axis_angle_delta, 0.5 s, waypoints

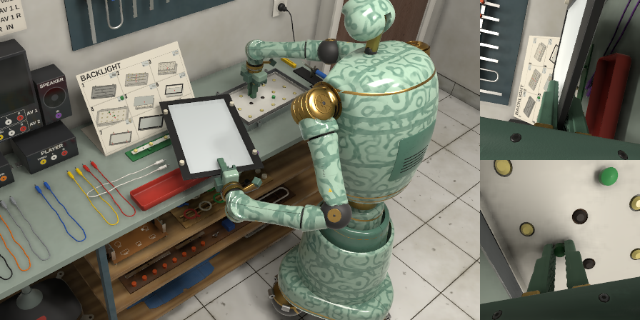R 628 -12 31, 0 0 -100, -100 -4 0, 13. L 303 411 112, 93 -37 0, 1 1 -100, 7. Base. Camera -701 1250 1314, 55 -50 -67, -63 -77 6

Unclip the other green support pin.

right position: -0.1 0.0 0.9; gripper: 0.0
left position: 0.0 0.0 0.1; rotation: -0.37 -0.93 -0.01 1.2; gripper: 0.0
base: 0.0 0.0 0.0
